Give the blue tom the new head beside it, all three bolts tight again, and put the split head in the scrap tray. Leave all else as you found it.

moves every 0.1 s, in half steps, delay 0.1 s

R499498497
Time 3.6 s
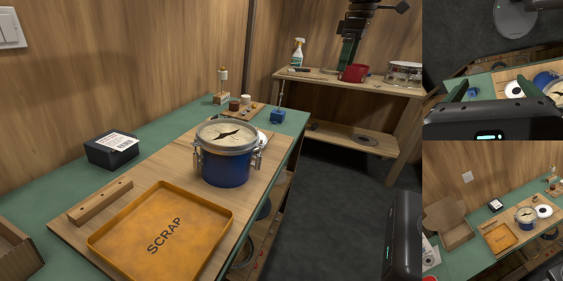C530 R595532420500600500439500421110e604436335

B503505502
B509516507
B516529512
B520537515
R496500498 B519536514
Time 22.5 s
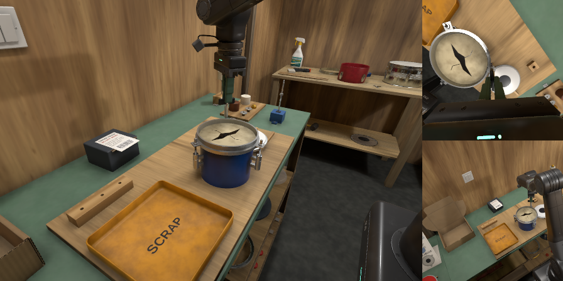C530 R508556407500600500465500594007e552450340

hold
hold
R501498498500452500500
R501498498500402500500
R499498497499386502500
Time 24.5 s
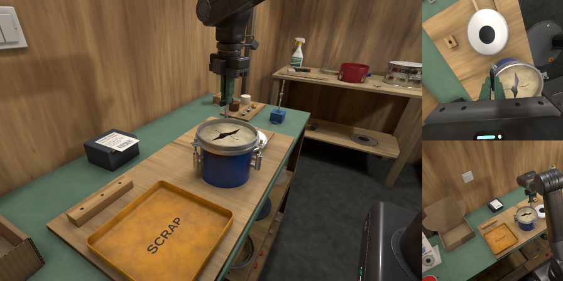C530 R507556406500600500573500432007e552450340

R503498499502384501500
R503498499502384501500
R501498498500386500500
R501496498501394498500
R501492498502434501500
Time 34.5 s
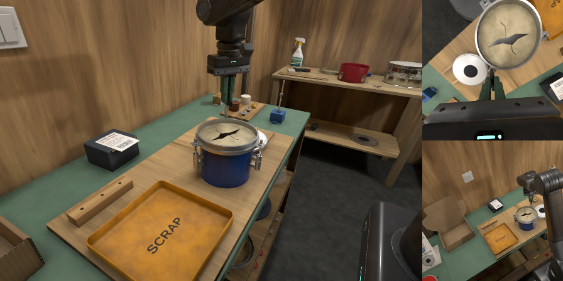C530 R507556407500600500425500434007e552450340

R502498496500384500500
R501498498498384499500
R501498498500384500500
R502498496500384500500
R502498496503386499500
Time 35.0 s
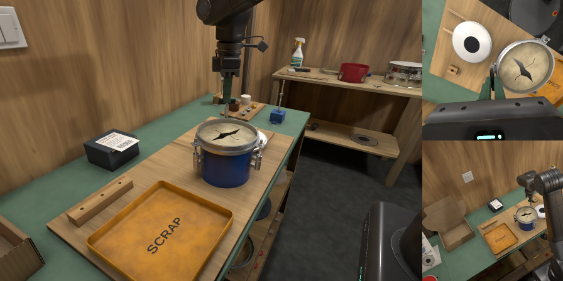C530 R507556406500600500526500403007e552450340

R502498496503386499500
R503498499500384500500
R503498499500384500500
R503498499500384500500
R501498498502384501500
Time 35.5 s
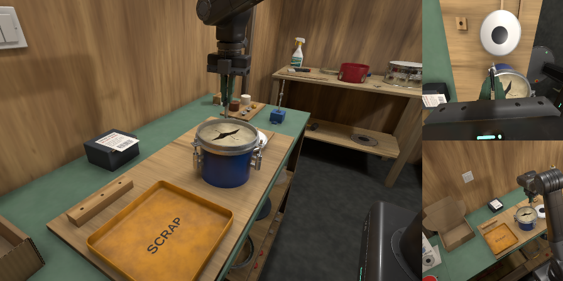C530 R508556406500600500598500480007e552450340

R501498498502384501500
R501498498502392501500
R500492500500434500500
R500486500500484500500
R501488498502536501500
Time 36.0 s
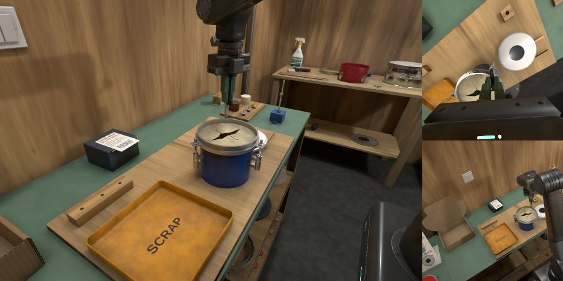C530 R507554406500600500586500550007e552449340

R502492496502574501500
R501496498499592502500
R500498500499600502500
R501498498500602500500
R501498498500602500500
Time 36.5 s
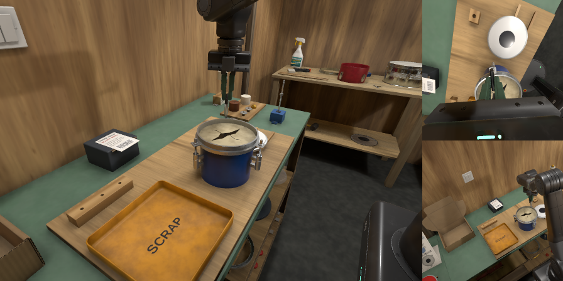C530 R507553406499600500597501477007e553449339

R501498498500602500500
R501498498498602499500
R501498498500602500500
R500500500500604500500
R501498498500604500500
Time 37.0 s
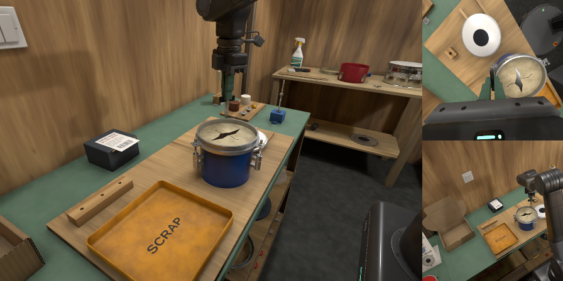C530 R507553406500600500525500403007e553449339

R501498498500602500500
R501498498500602500500
R503498499500602500500
R503498499500602500500
R503500499500600500500
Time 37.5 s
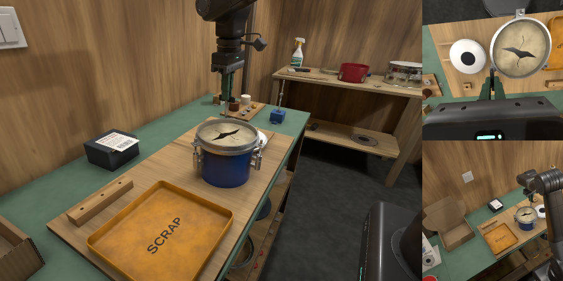C530 R507553407500600500440500420007e553449339

R501502498500582500500
R501502498499560502500
R501506498499532502500
R503510499500510500500
hold
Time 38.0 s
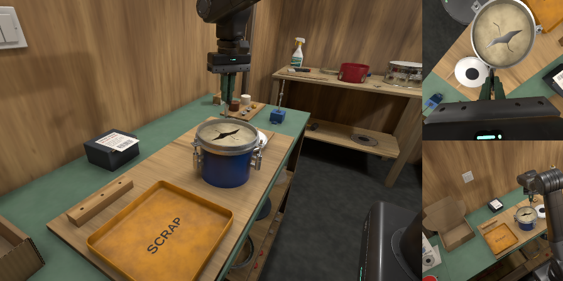C530 R507555407500600500406500465007e552450340

R501502498
hold
hold
R502498496500456500500
R502498496502414501500
R500498496500400500500
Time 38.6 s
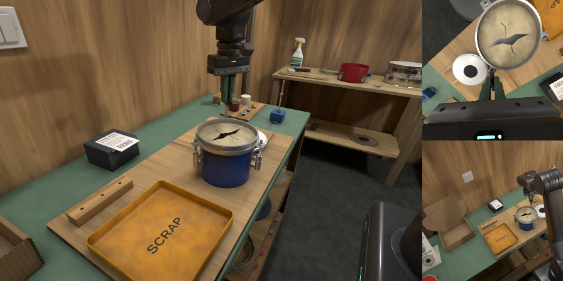C530 R507556407500600500423500437007e552450340

R502498496500398500500
R502498496500396500500
R502498496500396500500
R501498498501398498500
R501498498501398498500
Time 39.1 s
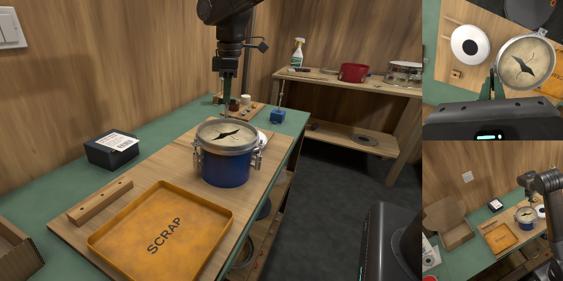C530 R507556406500600500510500401007e552450340

R501498498500398500500
R501498498500398500500
R501498498502398501500
R503498499502398501500
R503498499502398501500
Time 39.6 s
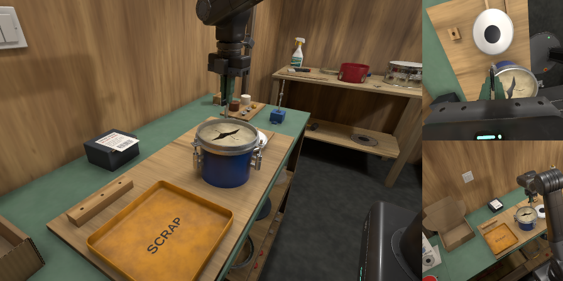C530 R507556406500600500589500454007e552450340

R503498499500404500500
R501498498500440500500
hold
hold
hold
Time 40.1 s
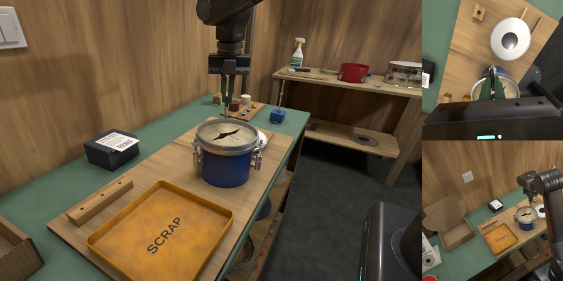C530 R507555406500600500600500498007e552450340

R501484498
R502474496500504500500
R495480487500532500500
R488492477500564500500
R483498469500586500500
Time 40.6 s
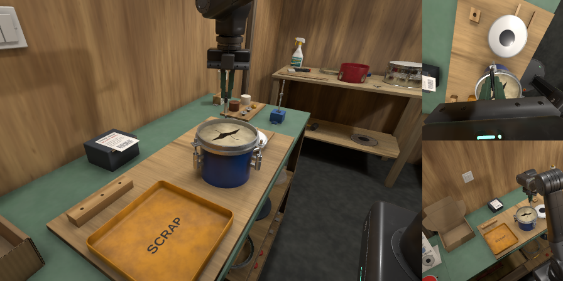C530 R506552404500600500596500473007e553448338

R481498463500598500500
R481498463500602500500
R481498463500604500500
R481498463500604500500
R480498465500604500500
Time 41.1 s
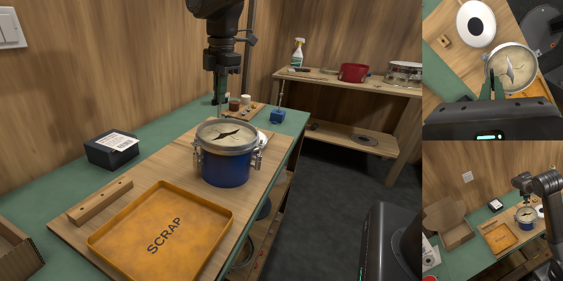C530 R500552394500600500532500405007e552447332

R478498464499604502500
R480498465499604502500
R481498463500606500500
R481498463498606499500
R481498463499604502500
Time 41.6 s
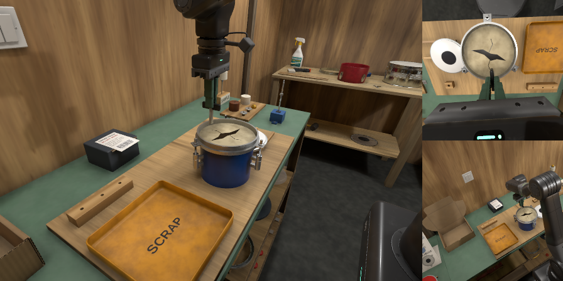C530 R494552385500600500437500423007e551446328

R480498465500604500500
R481498463500604500500
R480498465499604502500
R480496465499604502500
R482498466500598500500
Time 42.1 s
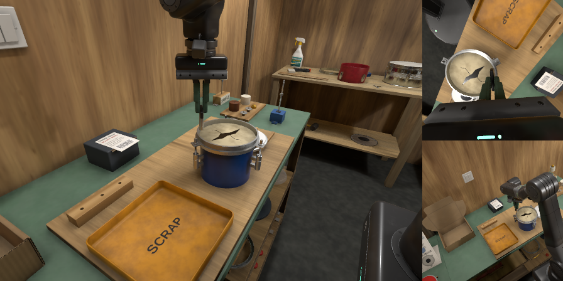C530 R488552375500600500401500512007e549445323

R488506473500576500500
R493512482499550502500
R497508492499526502500
R501502498500508500500
hold
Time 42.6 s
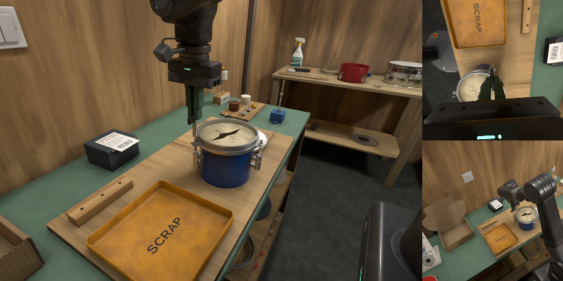C530 R486554371500600500414500551007e548445322

hold
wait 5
R504504502
R504508502500502500500
R502512501
R503512499
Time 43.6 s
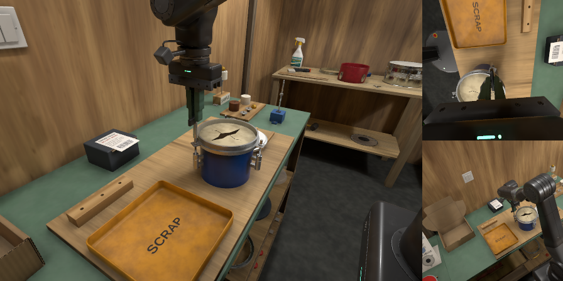C530 R486555371500600500414500552007e547446323

R503506499
hold
hold
R503500499500454500500
R500500500500408500500
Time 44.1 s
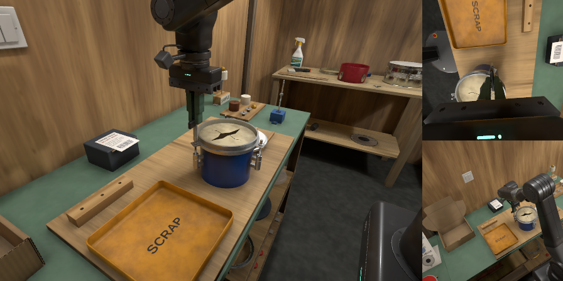C530 R486556371500600500412500548007e547446323

R502498501500394500500
R503498499502392501500
R503498499502392501500
R501498498501392498500
R501498498501392498500
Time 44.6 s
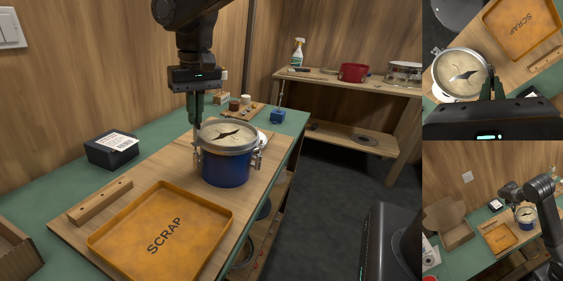C530 R486556371499600500413499450007e547446323

R503498499501394498500
R503498499500394500500
R503498499500392500500
R503498499501392498500
R503498499501394498500
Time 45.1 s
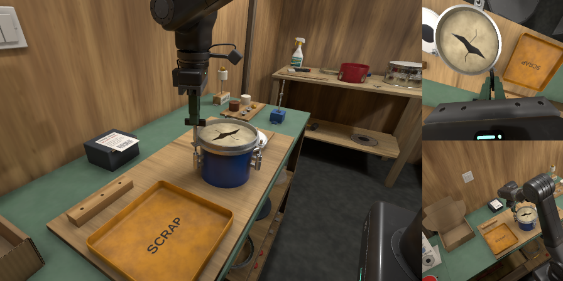C530 R486556371499600500499500400007e547446323

R503498499501394498500
R504498500502392501500
R504498500502392501500
R504498500501394498500
R504498500501394498500
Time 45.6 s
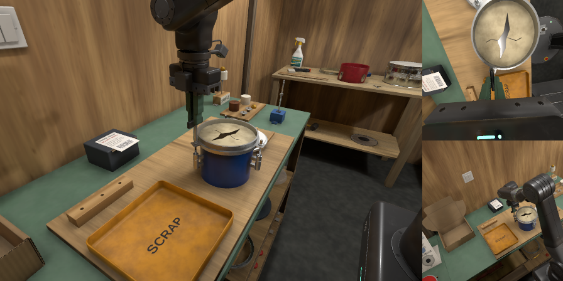C530 R486556371500600500590500456007e547446323

R504498500502392501500
R504498500502392501500
R504498502501392498500
R504498502501392498500
R504498502502402501500
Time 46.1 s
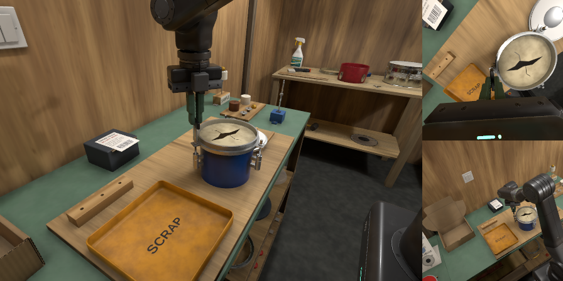C530 R486556371500600500589500547007e547446323

R502492501502440501500
R502486501501486498500
R502488501500536500500
R501492498500574500500
R501496498500596500500
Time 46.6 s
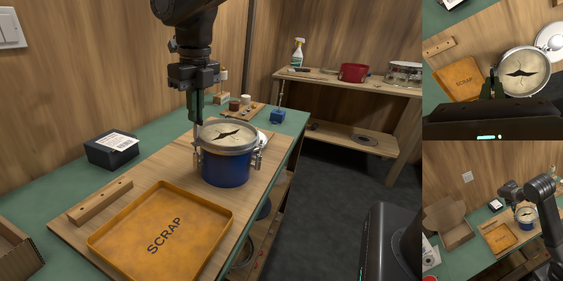C530 R486554371500600500585500553007e548446322

R501498498500608500500
R501500498500612500500
R501498498500612500500
R500498500500612500500
R500498500500612500500
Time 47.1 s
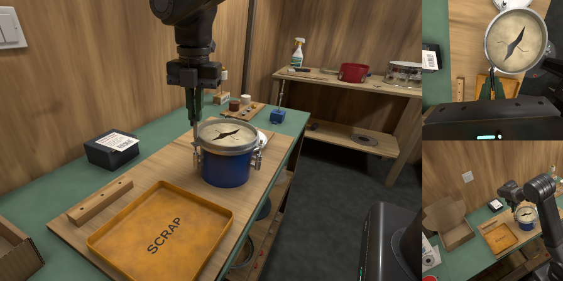C530 R486554371500600500588500452007e548446322

R502500501500612500500
R502498501500612500500
R503498499500614500500
R503498499500614500500
R502498501500612500500
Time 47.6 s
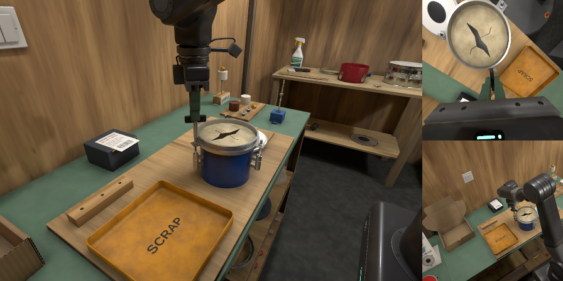C530 R486554371500600500498500400007e547446322

R502498501500612500500
R502500501500612500500
R503500499500612500500
R503498499500614500500
R503498499500614500500
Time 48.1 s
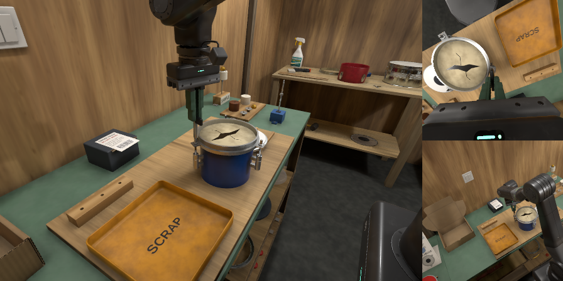C530 R486554371500600500411500455007e547446323

R503498499500612500500
R503498499501612503500
R503498499501612503500
R503498499500608500500
R503500499500588500500
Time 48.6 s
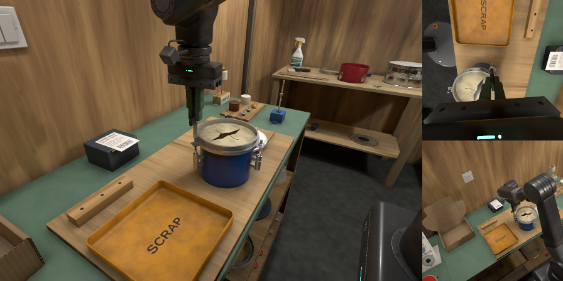C530 R486554371500600500418500557007e548446322

R503504499500562500500
R503508499500534500500
R503510499
R503506499
hold
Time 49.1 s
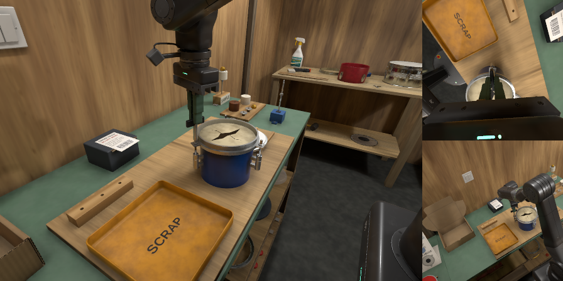C530 R486556371500600500438500578007e547446323

hold
R500498500500452500500
R500498500500402500500
R502498501500386500500
R502498501500384500500
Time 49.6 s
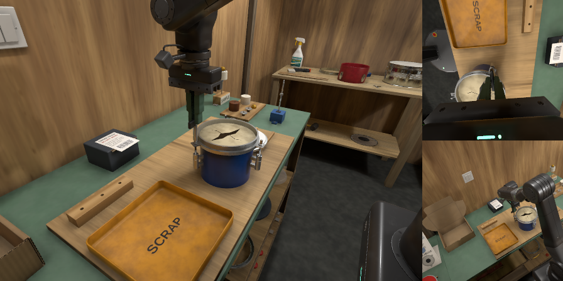C530 R486556371500600500405500531007e547446323

R501498498500384500500
R501498498501384498500
R503498499501384498500
R503498499500386500500
R503498499500386500500
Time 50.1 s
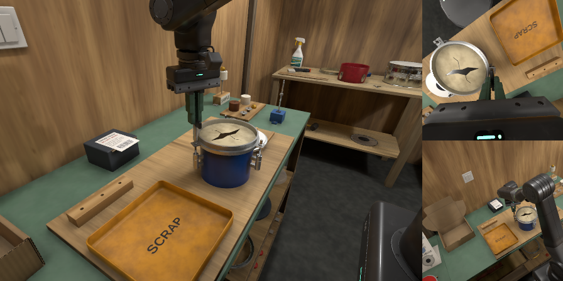C530 R486556371500600500430500428007e547446323

R503498499501384498500
R503498499501384498500
R503498499500384500500
R503498499500384500500
R503498499501384498500
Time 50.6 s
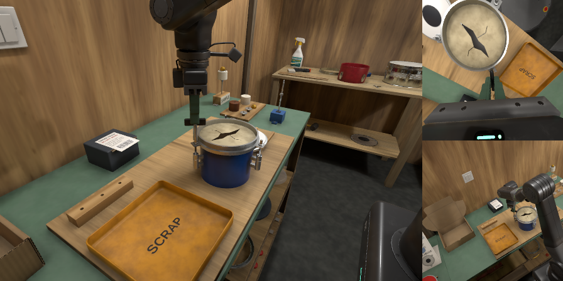C530 R486556371500600499534500406007e547446323

R503498499503384499500
R504498500502384501500
R504498500500384500500
R504498500501384498500
R504498500503384499500
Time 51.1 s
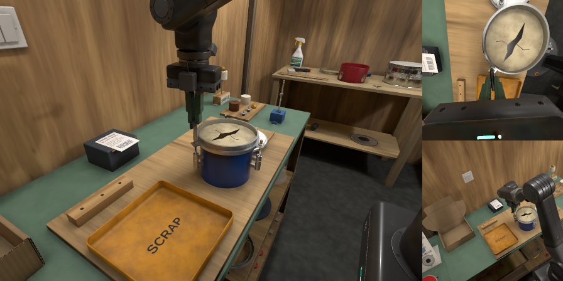C530 R486556371500600500598500478007e547446323

R504498500502384501500
R504498502500384500500
R504498502500392500500
R504492502500434500500
R502486501502484501500
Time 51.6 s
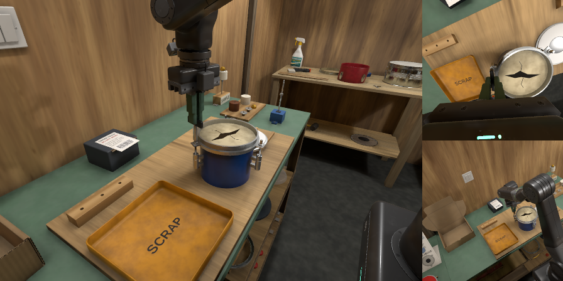C530 R486556371500600500568500573007e547446323

R502488501503536499500
R501492498500574500500
R501496498500598500500
R501498498500608500500
R501500498500610500500
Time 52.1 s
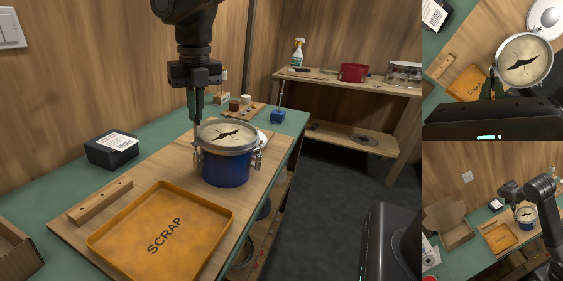C530 R486554371500600500599500515007e548446322

R501498498500612500500
R500498500500614500500
R500498500500612500500
R502500501500612500500
R503498499500612500500
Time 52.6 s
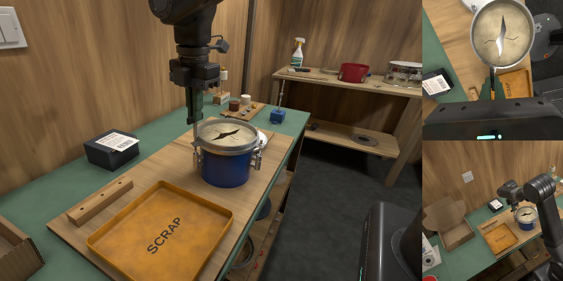C530 R486554371500600500559500419007e547446322

R503498499500612500500
R500498500500614500500
R500500500500614500500
R502500501500612500500
R504498500502612501500
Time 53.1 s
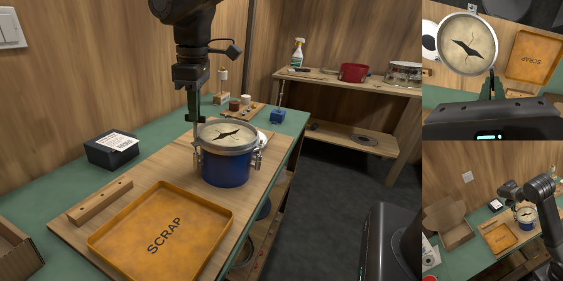C530 R486554371500600500456500410007e547446323

R504498500502612501500
R503498499499612502500
R502498501499614502500
R502498501500614500500
R503498499500612500500
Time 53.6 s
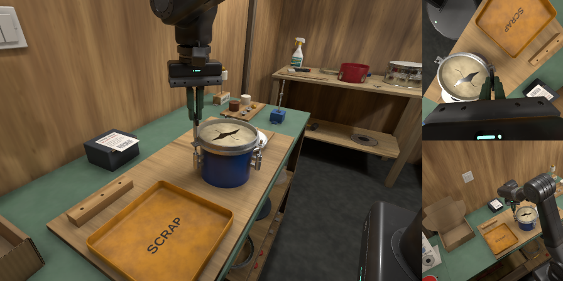C530 R486554371500600500401500486007e548446322

R503498499500612500500
R503498499500608500500
R503500499500588500500
R503504499500562500500
R503508499502534501500
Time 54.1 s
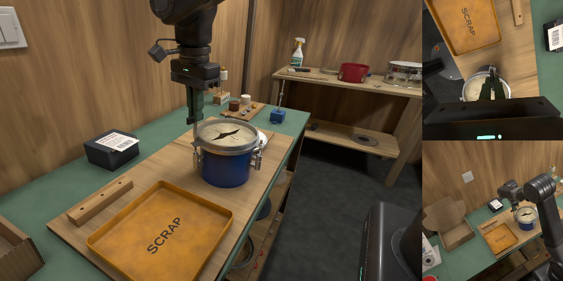C530 R486555371500600500434500575007e547446323

R503510499
R501506498
hold
hold
R503498499
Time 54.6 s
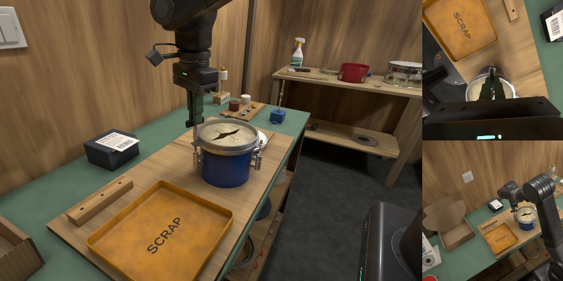C530 R486556371500600500438500578007e547446323

R503498499499492502500
R503498499500450500500
R502498501500408500500
R502498501500390500500
R500498500500384500500
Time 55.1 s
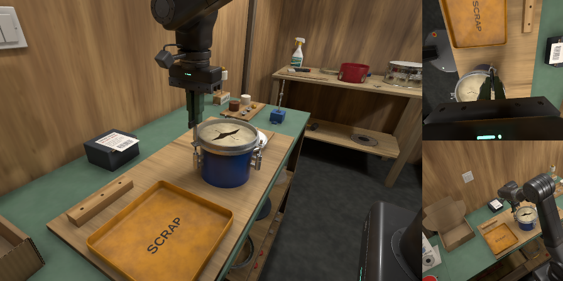C530 R486556371499600500405500531007e547446323

R501498498500384500500
R501498498500384500500
R503498499500384500500
R503498499501384498500
R503498499501386498500
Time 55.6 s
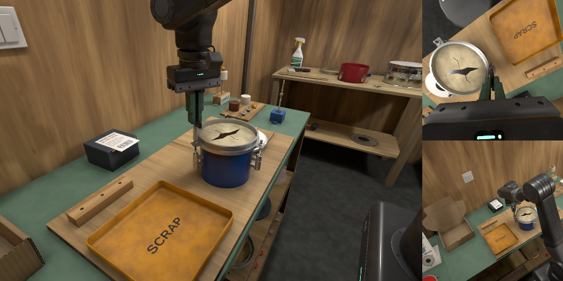C530 R486556371499600500423499436007e547446323

R503498499500384500500
R503498499500384500500
R503498499501384498500
R503498499503384499500
R503498497502384501500
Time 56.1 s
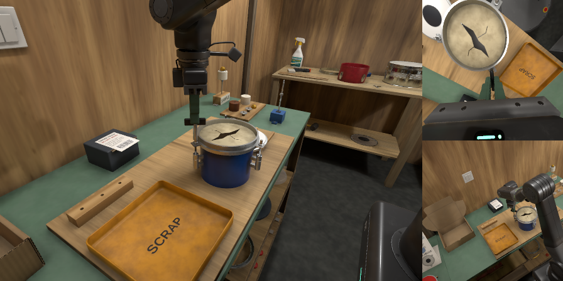C530 R486556371500600500524500403007e547446323

R503498499500384500500
R504498500501384498500
R504498500500384500500
R504498500502384501500
R504498500502386501500
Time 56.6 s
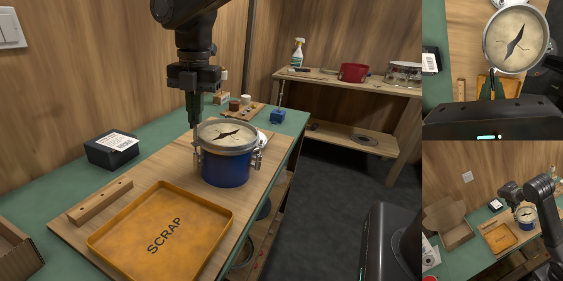C530 R486556371499600500599501489007e547446323

R504498500501386498500
R504498502501384498500
R504498502500392500500
R502492501502434501500
R503486499502484501500
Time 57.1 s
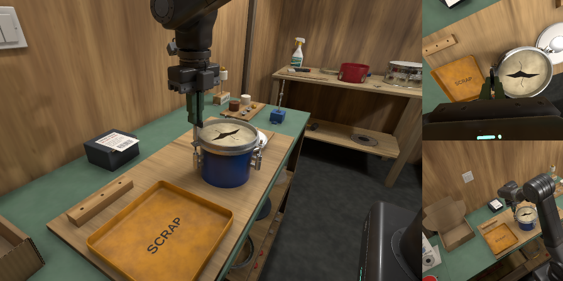C530 R486556371500600500567500574007e547446323

R503486499500534500500
R503492499500574500500
R500498500500598500500
R501498498500608500500
R501498498500612500500
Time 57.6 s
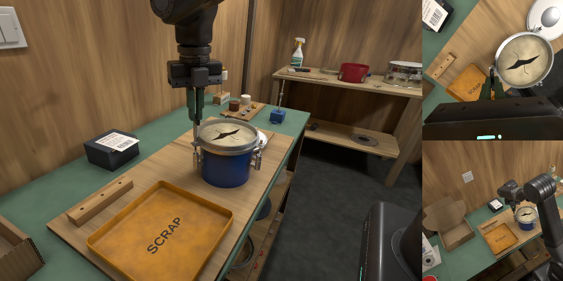C530 R486554371500600500599500514007e548446322

R501498498500612500500
R500498500500612500500
R500498500500612500500
R500498500500612500500
R502500501500612500500
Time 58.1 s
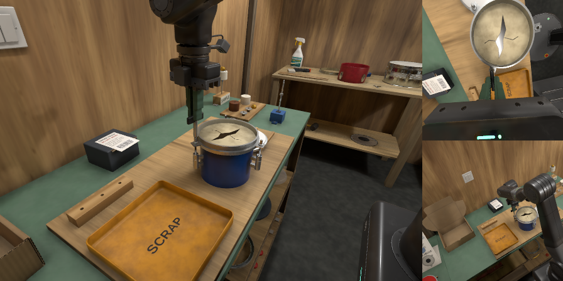C530 R486554371500600500568500426007e548446322

R502500501500612500500
R503498499500614500500
R503498499500614500500
R503498499500612500500
R502498501500612500500
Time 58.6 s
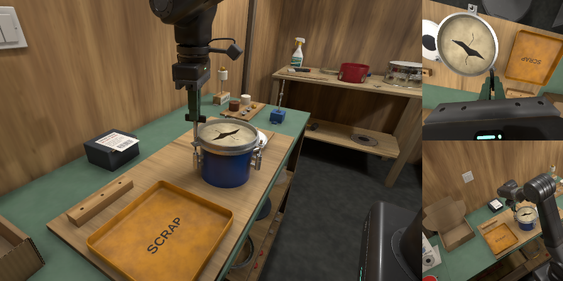C530 R486554371500600500456500410007e548446322

R502498501500612500500
R502500501499612502500
R503500499499614502500
R503498499500614500500
R503498499500612500500
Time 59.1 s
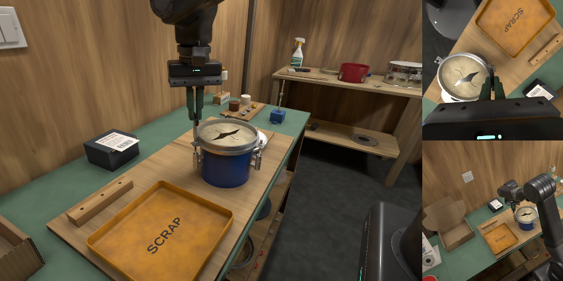C530 R486554371500600500400500497007e548446322

R503498499500612500500
R504498500500608500500
R503500499500588500500
R503502499500562500500
R503508499500534500500
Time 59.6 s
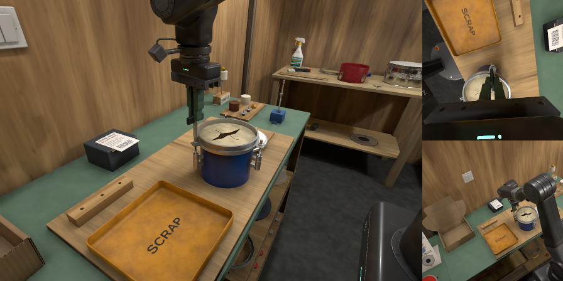C530 R486554371500600500434500575007e548446323

R503510499
R501506498
hold
hold
hold
R503498499502450501500
